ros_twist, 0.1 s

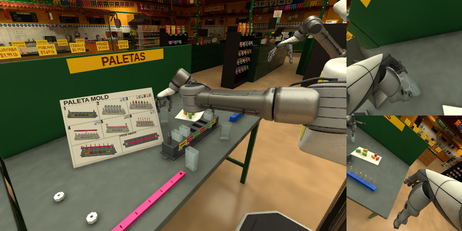R 371 -564 1152, 0 0 -100, 100 0 0, 104, tips 9 -10 133, 25 112 135, 7 113 135, -11 113 131. L 811 67 897, 0 0 -100, -66 -75 0, 49, tips 13 -16 134, 26 -82 135, 7 -82 135, -11 -43 68. Base. Camera 122 742 1328, 60 -67 -44, -75 -67 -1

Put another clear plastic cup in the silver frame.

right_twist: {linear: {x: 0.000, y: 0.000, z: 0.000}, angular: {x: 0.00, y: 0.00, z: 0.00}}
right_gripper: {position: 0.104}
right_thumb: {thumb_x: 0.000, thumb_y: 0.000, thumb_z: 0.000}
right_index: {index_x: 0.000, index_y: 0.000, index_z: 0.000}
right_middle: {middle_x: 0.000, middle_y: 0.000, middle_z: 0.000}
right_ring: {ring_x: 0.000, ring_y: 0.000, ring_z: 0.000}
left_twist: {linear: {x: -0.130, y: -0.038, z: 0.080}, angular: {x: 0.04, y: -0.01, z: -0.47}}
left_gripper: {position: 0.034}
left_thumb: {thumb_x: 0.000, thumb_y: 0.000, thumb_z: 0.000}
left_index: {index_x: 0.000, index_y: 0.000, index_z: 0.000}
left_middle: {middle_x: 0.000, middle_y: 0.000, middle_z: 0.000}
left_ring: {ring_x: 0.000, ring_y: 0.000, ring_z: 0.000}
cmd_vel: {linear: {x: 0.000, y: 0.000}, angular: {z: 0.00}}
